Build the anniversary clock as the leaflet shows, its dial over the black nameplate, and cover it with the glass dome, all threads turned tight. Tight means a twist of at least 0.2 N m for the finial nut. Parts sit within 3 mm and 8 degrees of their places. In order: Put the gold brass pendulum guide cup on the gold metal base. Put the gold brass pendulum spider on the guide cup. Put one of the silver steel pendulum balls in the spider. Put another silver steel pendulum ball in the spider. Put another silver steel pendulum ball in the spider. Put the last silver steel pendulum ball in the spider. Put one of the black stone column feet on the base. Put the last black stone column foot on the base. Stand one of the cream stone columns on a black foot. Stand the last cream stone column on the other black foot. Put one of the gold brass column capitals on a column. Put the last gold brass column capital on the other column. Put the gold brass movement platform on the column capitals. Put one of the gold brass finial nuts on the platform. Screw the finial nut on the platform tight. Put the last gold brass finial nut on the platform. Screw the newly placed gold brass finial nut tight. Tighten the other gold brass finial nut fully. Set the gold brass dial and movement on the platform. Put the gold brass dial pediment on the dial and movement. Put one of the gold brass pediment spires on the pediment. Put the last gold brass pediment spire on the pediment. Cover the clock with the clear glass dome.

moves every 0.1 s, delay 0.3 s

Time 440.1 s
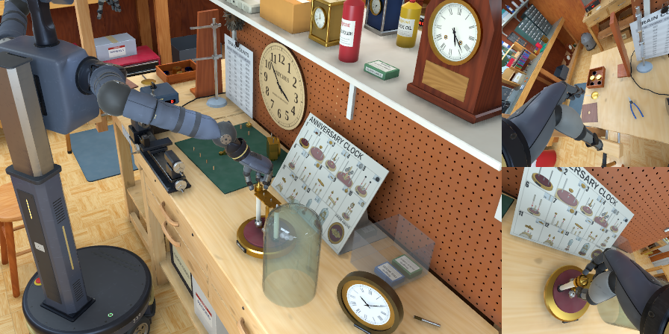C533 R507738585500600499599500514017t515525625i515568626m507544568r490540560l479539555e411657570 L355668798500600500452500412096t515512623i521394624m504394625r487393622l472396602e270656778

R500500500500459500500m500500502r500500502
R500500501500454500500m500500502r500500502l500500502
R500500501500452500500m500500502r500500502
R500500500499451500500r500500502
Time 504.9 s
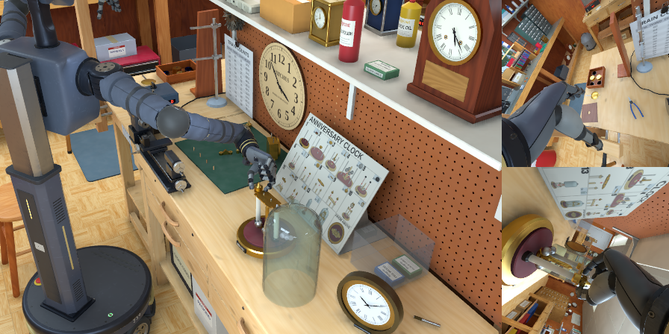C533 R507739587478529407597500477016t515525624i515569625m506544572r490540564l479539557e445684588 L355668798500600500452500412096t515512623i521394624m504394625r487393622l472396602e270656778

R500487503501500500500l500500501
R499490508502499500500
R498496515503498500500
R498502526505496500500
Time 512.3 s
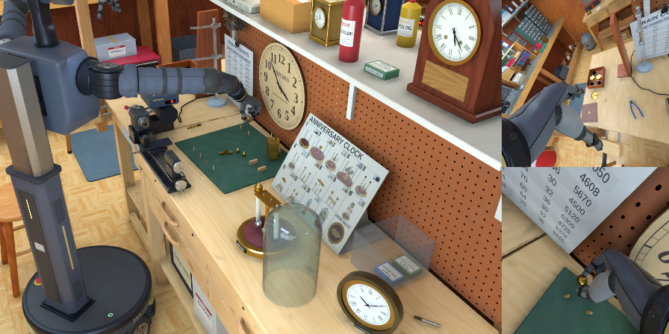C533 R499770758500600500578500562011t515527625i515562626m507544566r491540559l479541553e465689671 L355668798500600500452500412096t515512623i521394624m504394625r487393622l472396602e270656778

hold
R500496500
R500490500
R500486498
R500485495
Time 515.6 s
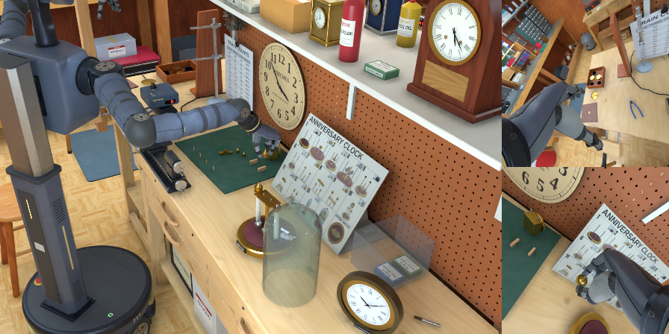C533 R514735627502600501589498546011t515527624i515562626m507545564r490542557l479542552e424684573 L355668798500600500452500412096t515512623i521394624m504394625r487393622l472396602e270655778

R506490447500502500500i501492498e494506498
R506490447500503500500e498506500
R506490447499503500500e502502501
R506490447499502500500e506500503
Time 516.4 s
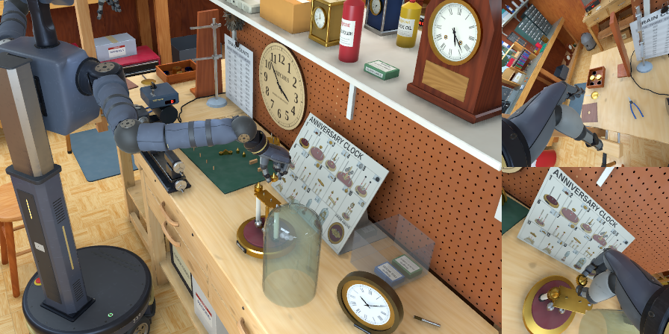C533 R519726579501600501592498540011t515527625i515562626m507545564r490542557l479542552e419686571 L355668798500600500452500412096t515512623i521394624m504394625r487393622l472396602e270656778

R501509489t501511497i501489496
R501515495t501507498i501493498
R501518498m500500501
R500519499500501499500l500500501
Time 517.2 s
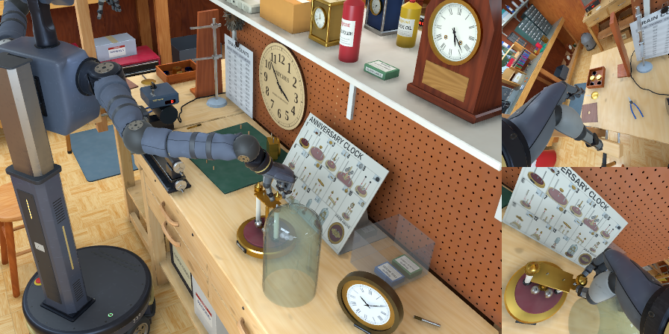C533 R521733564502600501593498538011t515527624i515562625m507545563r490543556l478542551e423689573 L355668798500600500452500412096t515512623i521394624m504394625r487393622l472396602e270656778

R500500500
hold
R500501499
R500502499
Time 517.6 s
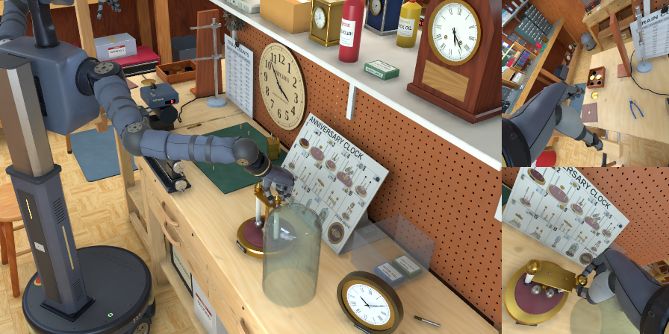C533 R520734564502600501593498537011t515527624i515562625m507545564r490542557l478541552e422690573 L355668798500600500452500412096t515512623i521394624m504394625r487393622l472396602e270656778

R500503500
R500503500
R499502500
R499502500
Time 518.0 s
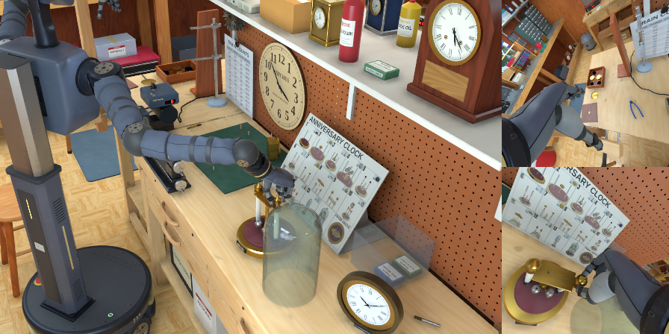C533 R521735564502600501593498537011t515527624i515562625m507545564r490542557l478541552e422690573 L355668798500600500452500412096t515512623i521394624m504394625r487393622l472396602e270656778

R500502500
R500502500
Rt500509498i501492498l501500500
Rt501508498i501493498
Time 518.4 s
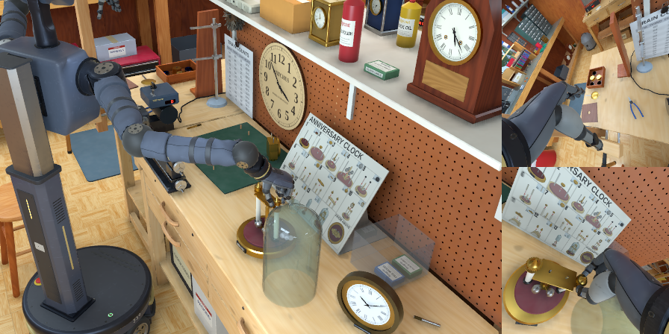C533 R520737564502600501593498537011t515527624i515562625m507545564r490542557l478541552e422691573 L355668798500600500452500412096t515512623i521394624m504394625r487393622l472396602e270656778

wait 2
Ri501492498
Rt501507499
hold
R499499501
hold
Rt501508498i501491498
Rt502510498i502490497
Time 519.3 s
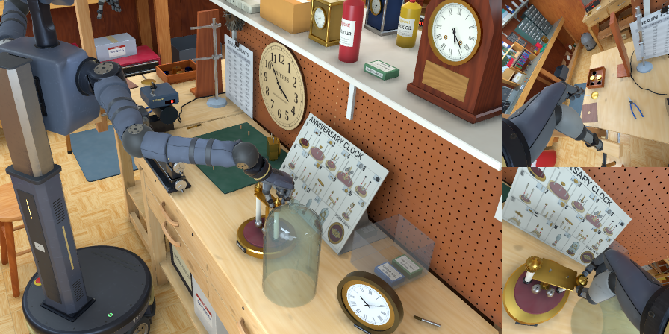C533 R520737564502600501593498537011t515527624i515562626m507545564r490542557l478541552e422691573 L355668798500600500452500412096t515512623i521394624m504394625r487393622l472396602e270656778

R500499501500501500500t502512497i502488496r500501499
R499501501500506501500t502513497i502487496m500500499l500500499
R498502501499512502500t502514496i502486495
R498502501499523502500
R498502501500532501500i502486496
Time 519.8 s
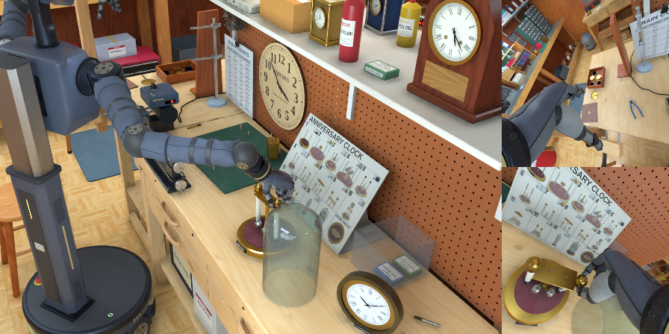C533 R520737564502600501593498537011t515528624i515562626m507545564r490542557l478541552e422691573 L355668797500600500452500412096t515512623i521394624m504394625r487393622l472396602e270656778

R499501501500536500500t504513497
R499502500500536500500e495481497
R499502501500536500500
R500501501500538500500t504511497e510488503
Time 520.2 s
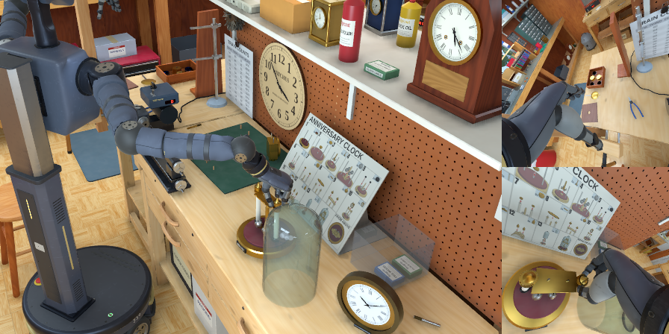C533 R520737564500600500600500505010t513529624i515563625m507545563r490543556l478541551e417686570 L355668798500600500452500412096t515512623i521394624m504394625r487393622l472396602e270656778

R500501501500543500500
R500501501500547500500
R501502501500550500500
R501501501500552500500
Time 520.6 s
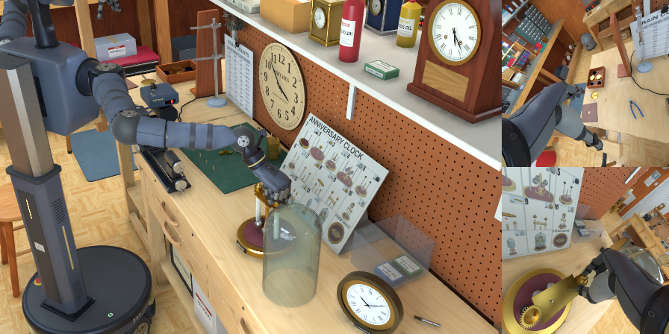C533 R520737564500600500583500445009t514529624i515563626m507545563r490543556l478541551e420678571 L355668798500600500452500412096t515512623i521394624m504394625r487393622l472396602e270656778

R501501501499553501500
R501501501499552501500
R501501501500547501500
R501501500500541501500
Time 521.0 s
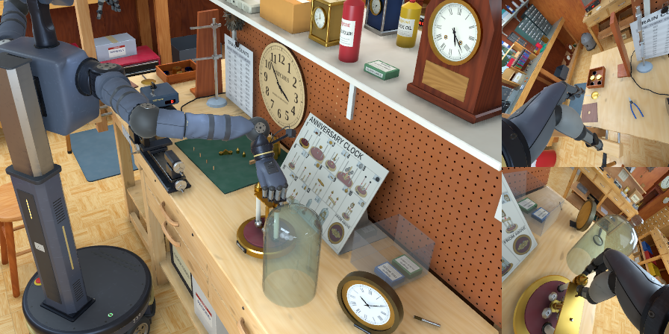C533 R519737564501600501532501405010t514528624i515562626m507545563r490543556l478541551e431677577 L354668798500600500452500412096t515512623i521394624m504394625r487393622l472396602e270656778

R501501500499534500500t505513497i502487496
R501501500499519500500
R501501500500506500500
hold
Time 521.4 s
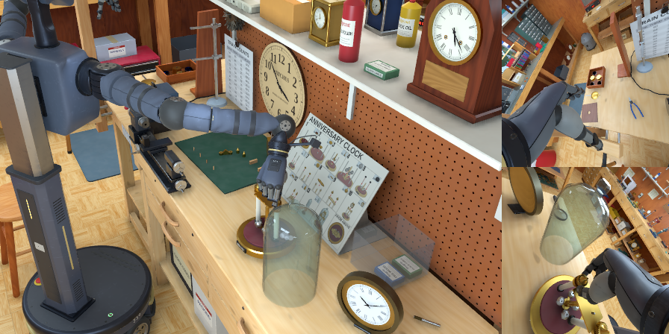C533 R519737564500600501462501407010t514528624i515562626m507545563r490543556l478541551e449679592 L354668798500600500452500412096t515512623i521394624m504394625r487393622l472396602e270656778

hold
R501501499
hold
hold
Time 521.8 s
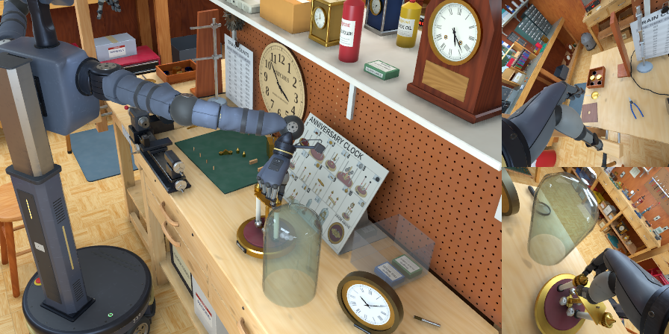C533 R519737564500600500447500415010t515528624i515562626m507545563r490543556l478541551e453680598 L354668798500600500452500412096t515512623i521394624m504394625r487393622l472396602e270656778

hold
Rt503510498i502490497
Rt501503499i500497499
Rt500499500i500501500
Rt500498500i499502500
Rt501497500i500503500
R500500500t501497500i500503500
hold
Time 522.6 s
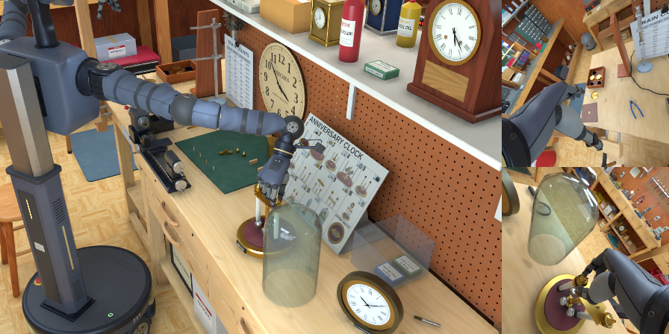C533 R519737564500600500447500415012t514527624i515564626m507545563r490543556l478541551e453680598 L355668798500600500452500412096t515512623i521394624m504394625r487393622l472396602e270656778

Rt500501500i500503500m500499504r500498503l500500502
R499500500500497500500m500498507r500499503l500499503
R500500499500484500500m500499509r500498507l501498506
R501500498500469500500m499500505
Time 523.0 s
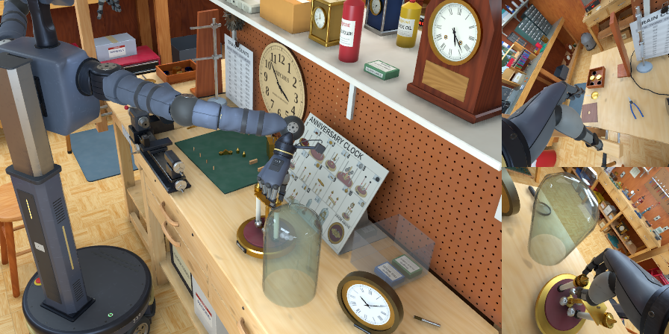C533 R519738564500600500447500415017t515524624i515567626m507545563r490543557l478541551e453680598 L355668798500600500452500412096t515512623i521394624m504394625r487393622l472396602e270656778

R500500499500460500500m499501504r500500504l500500503
R499500500500454500500r500500502l500500502
R500499500500450499500m500500502r500500502l500500502
R500499500501449499500m500500502
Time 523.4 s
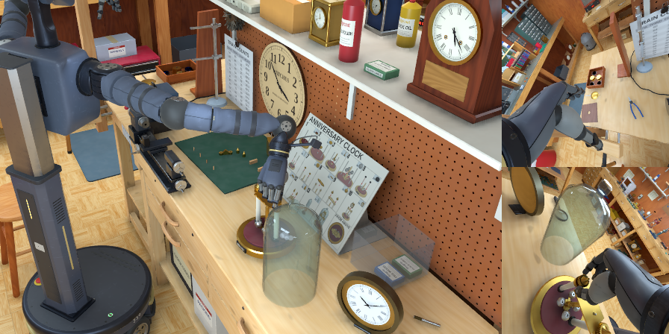C533 R520738564500600500485500401016t515525624i515569626m506543571r490541563l479540557e443677586 L355668798500600500452500412096t515512623i521394624m504394625r487393622l472396602e270656778

R500500500501449500500r500499501e461502476
R500501500500450500500
R500501500500453499500
R500500500501458499500
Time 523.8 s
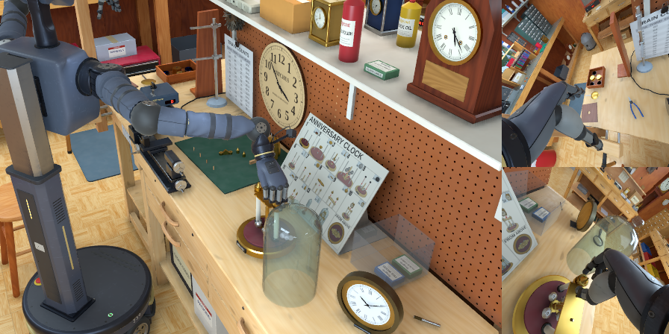C533 R520738564500600500550500414016t515525624i515569626m506543574r490541565l478540559e430675576 L355668798500600500452500412096t515512623i521394624m504394625r487393622l472396602e270656778

R500500500501462500500
R501500499500463500500
R501500499500464499500
R500500500501465499500
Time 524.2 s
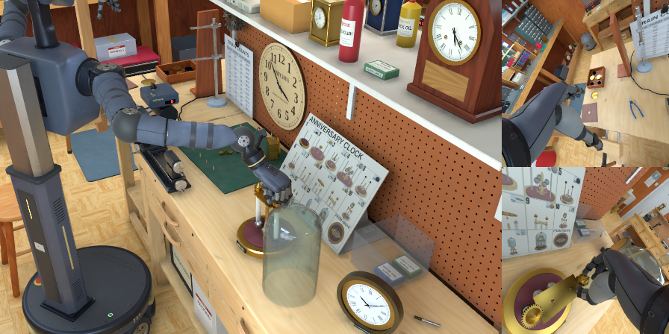C533 R520738564500600500594500465016t515525624i515569626m506543574r490540566l479540559e418678570 L355668798500600500452500412096t515512623i521394624m504394625r487393622l472396602e270656778

R500500500500463500500
R500500500499459500500
R500500500500462500500
R500500501500478500500
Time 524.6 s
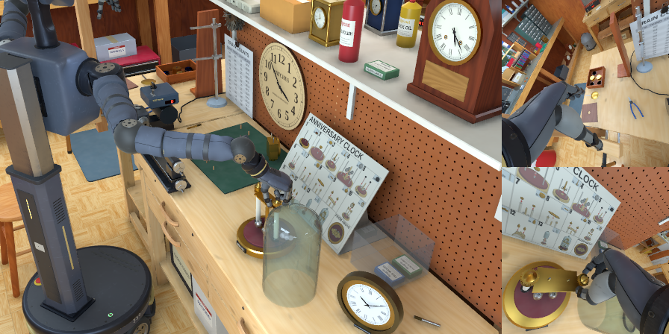C533 R520738564500600500598500519016t515525624i515569626m506543574r490540566l479540559e418686570 L355668798500600500452500412096t515512623i521394624m504394625r487393622l472396602e270656778

R500500501
hold
Rt500504500i500493499
hold
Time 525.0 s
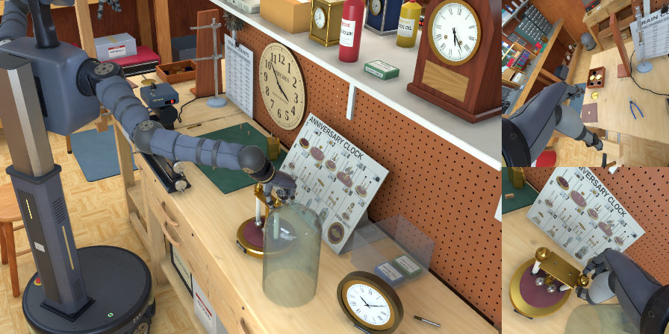C533 R520738564500600500581500558016t515525624i515569626m506543574r490540566l479540559e429690577 L355668798500600500452500412096t515512623i521394624m504394625r487393622l472396602e270656778

Rt500504500i500494500
Rt500499500i500499500
Rt500505499i500495499m500500499
Rt501510497i502491497m500500497r500500498l500500498
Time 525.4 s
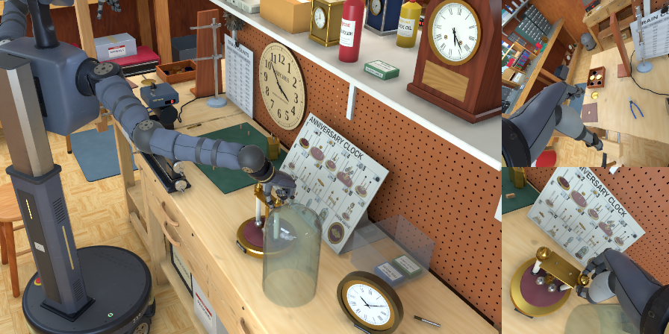C533 R520738564500600500581500558011t515528624i515565626m506543574r490540566l479540559e429690577 L355668798500600500452500412096t515512623i521394624m504394625r487393622l472396602e270656778

R500501499500505500500t501513496i502487496r500500497l501500497
R500500499500521500500t501512497m500500497
R500500499500535500500t501513497m500500497r500500497l501501498
R499500499500539499500m500500497r500500497l500500498
R499499499500538499500m500500497l500500498
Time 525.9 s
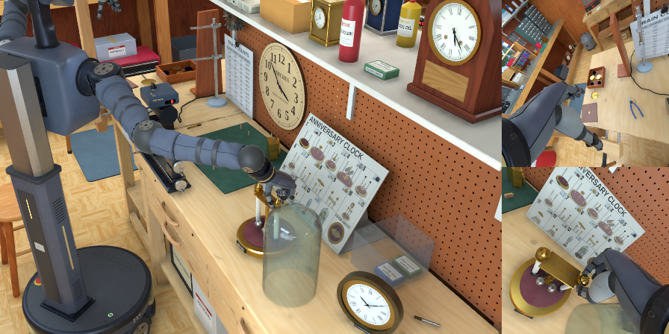C533 R520738564500600500583500556010t515529624i516564625m506544572r490540564l479540557e429690576 L355668798500600500452500412096t515512623i521394624m504394625r487393622l472396602e270656778

R500500500501536500500m500500497r500500497l500500498
R500500500501536500500e499477498
R500500499500536500500m500500497r500501497l500501498
R500500499500537500500t501511497m500500497l500501498
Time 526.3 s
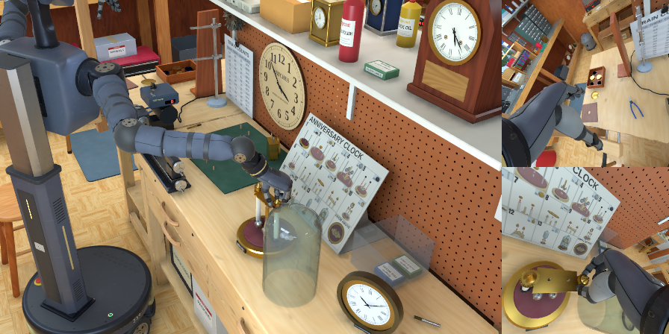C533 R520738564500600499600500504009t515530624i516564625m506544568r491540561l479540555e417684570 L354668798500600500452500412096t515512623i521394624m504394625r487393622l472396602e270656778

R500500500500542500500i501489497
R500500499500547500500t501509497i501490497m500501498r499501499l500501499e526494513
R500500499500549500500l500501499
R500500499500550500500t501511497i502489497r499501499
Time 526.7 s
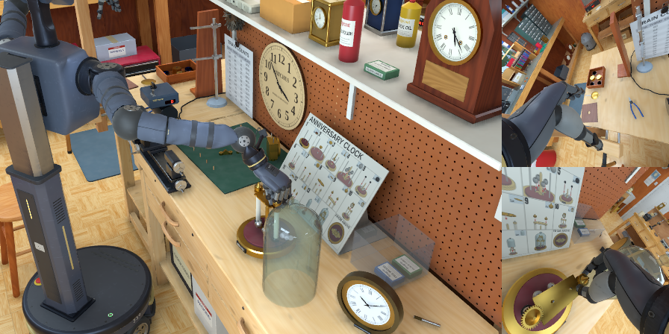C533 R520738564500600500587500452009t515529624i516564625m506544565r491541558l479541552e419675571 L355668798500600500452500412096t515512623i521394624m504394625r487393622l472396602e270656778

R499500499500550500500i501490497r500502499
R499499499500550500500t501513497
R499499500500548500500t501514496i502489497
R499500500500543500500i502490497
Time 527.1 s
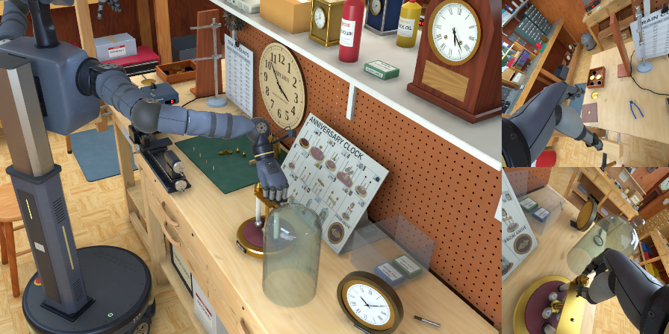C533 R520738564500600500533500405011t516528624i515563625m506545563r490541557l478542551e432673578 L355668798500600500452500412096t515512623i521394624m504394625r487393622l472396602e270656778

R499499500500528501500t501513497i501491498
R499499500500511501500t501510498i500493498
Rt501507499i500496499
Ri501495499m500500501r500500501l500499501
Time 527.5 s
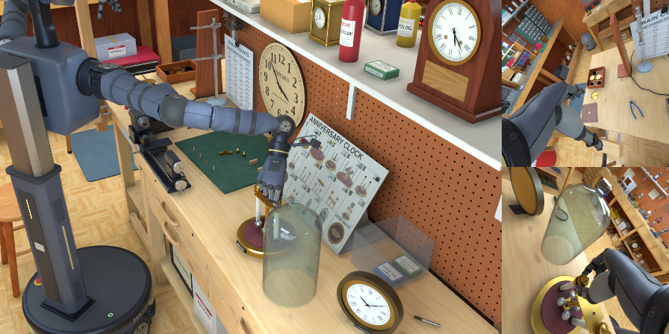C533 R520738564501600500462501407010t515528624i516563625m506545563r490543556l478542551e449677592 L355668798500600500452500412096t515512623i521394624m504394625r487393622l472396602e270656778

hold
Rt500503499i500498499
Rt499500500i499500500m500500499r500500499l500501499
Rt500498500i500502500m500500499
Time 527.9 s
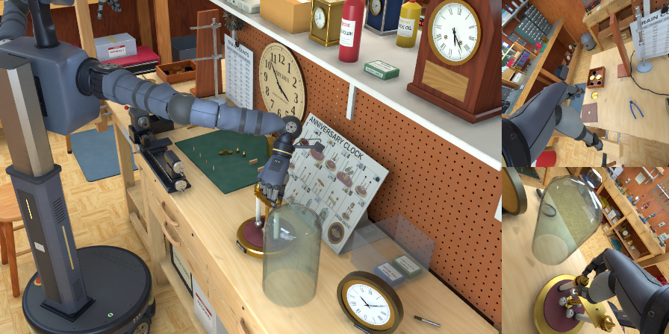C533 R520738564500600500453500412011t515528625i515563625m506545563r490543556l478542551e452678596 L355668798500600500452500412096t515512623i521394624m504394625r487393622l472396602e270656778

Rt500497500i500503500
hold
hold
Rt500501500i500501500m500499503r500499502l501499502
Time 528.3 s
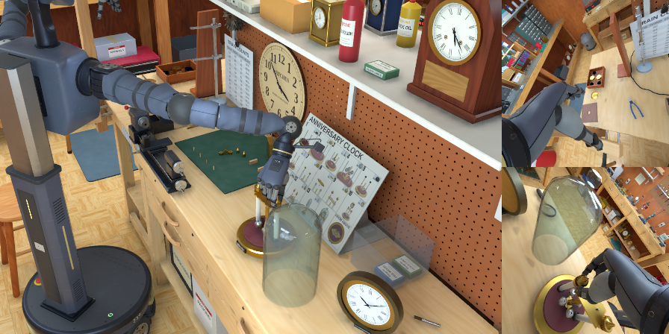C533 R519738564500600500453500411014t515526625i515565625m506545563r490543556l478542551e452678596 L355668798500600500452500412096t515512623i521394624m504394625r487393622l472396602e270656778

R500500500500499500500t500501500i500501500m500499506r500497503
R500500500500485500500i500501500m500500507r500498506l501498505
R500500499500467500500m500500505r500499504l500499503
R499499499500457499500r500500503l500498505e462492462
R499499500500452499500m500500502r500500502l500499504
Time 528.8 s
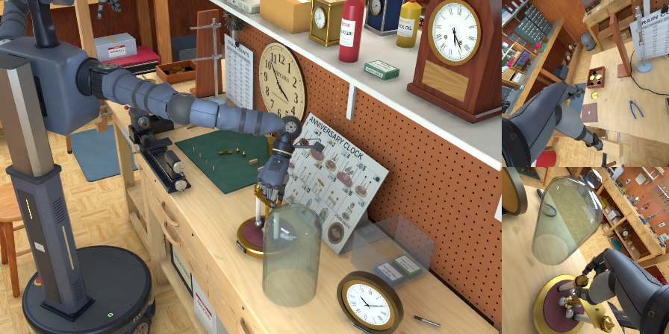C533 R519738564500600500454500411015t515525625i515567625m506544565r490542557l478541552e452678596 L355668798500600500452500412096t515512623i521394624m504394625r487393622l472396602e270656778

R500500500500450500500m500500502r500500502l501499503
R501500500500450500500m500500502r500500502l501500502
R501500501501450500500m500500502r500500502
R500500501501449500500m500500502r500500502
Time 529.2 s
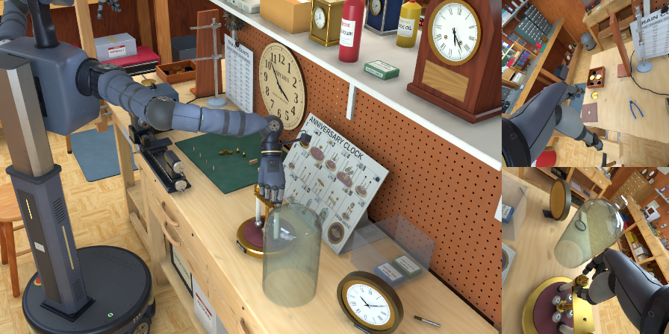C533 R520738564500600500512500401016t515525625i515568625m506543570r490540562l478539557e437674581 L355668798500600500452500412096t515512623i521394624m504394625r487393622l472396602e270656778

R499500500500452499500m500500502r500500502
R500500499500459499500
R501500499500464499500
R501500500501465499500
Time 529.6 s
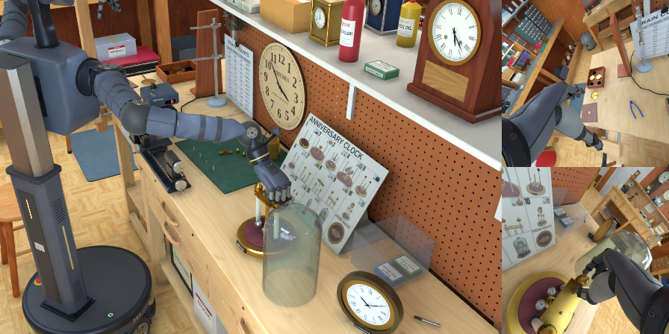C533 R520738564499600500583501445015t515526624i515568625m507543573r490540565l479539559e419674571 L355668798500600500452500412096t515512623i521394624m504394625r487393622l472396602e270656778

R500500500501465500500
R500500500500464500500
R500500500500461500500
R500501500499459500500
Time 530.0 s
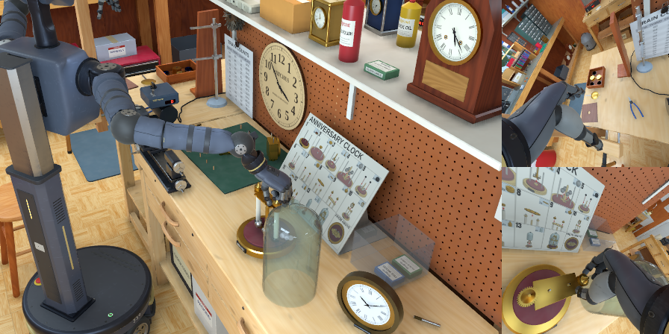C533 R520738564500600500600500497015t515525625i515568625m507543574r490540566l479539559e417683570 L355668798500600500452500412096t515512623i521394624m504394625r487393622l472396602e270656778

R500500501499466499500
R500499501500483500500
R499500499500495500500
hold
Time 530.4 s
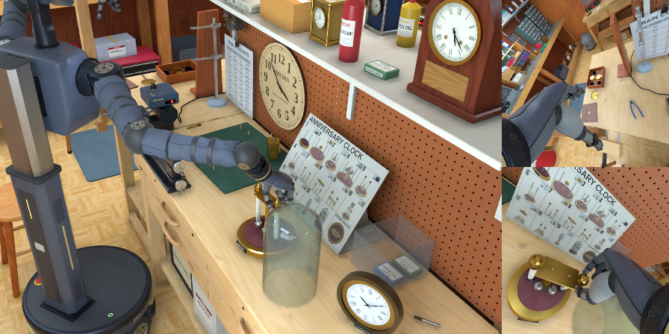C533 R520738564500600500588500547015t515525625i515568625m507543574r490540566l479539559e426689574 L355668798500600500452500412096t515512623i521394624m504394625r487393622l472396602e270656778

Rt500505500i500496500
R500500500
Rt500505500i500496500
Rt500501500i499500500
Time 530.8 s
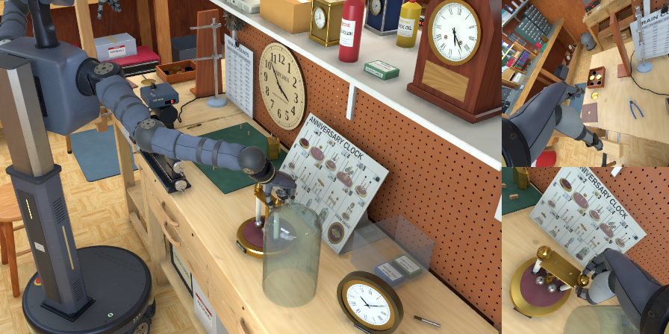C533 R520738564501600501580499560015t515525625i515568625m507543574r490540566l479539559e430689577 L354668798500600500452500412096t515512623i521394624m504394625r487393622l472396602e270656778

Rt500505499i500496499
Rt500510497i501491497m500500497r500500497l500500498
Rt501513496i502487496
Rm500500497l501500497
R500500500500509500500t501513496m500500497r500500497l501501497
R500499499500526500500m500500497e472490483
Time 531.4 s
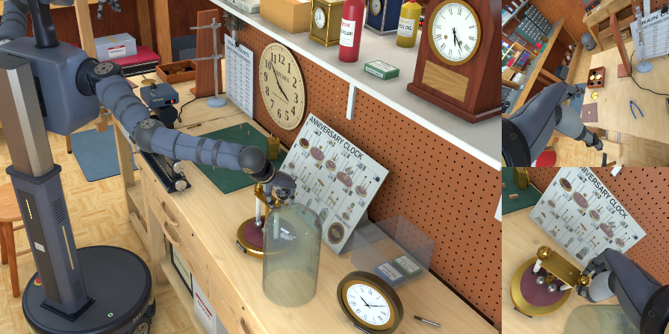C533 R520738564501600500580499560010t515529625i515565625m507543573r490540565l479539559e430689577 L355668798500600500452500412096t515512623i521394624m504394625r487393622l472396602e270656778

R500499499500537500500m500500497r500500497l500500498e467469481
R500499500500538500500m500500497r500500497l500500498
R500500500500536500500
R500499500500534499500m500500497r500501497l500501498e499457502
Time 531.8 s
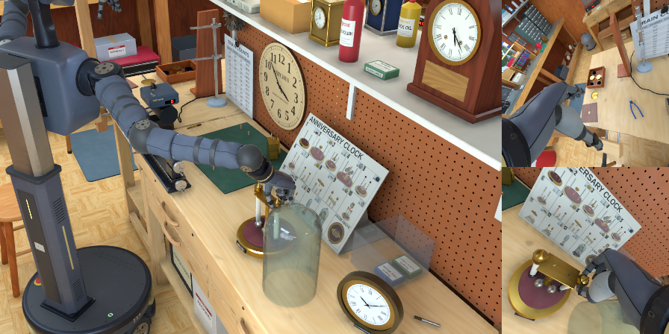C533 R520738564500600500589500545009t515529624i515564625m507544569r491540561l479540555e425688574 L355668798500600500452500412096t515512623i521394624m504394625r487393622l472396602e270656778

R500499499500533499500
R500499499501533500500m500500497r499501498l500501498
R500499499501533500500
R500499499500535500500e521476518
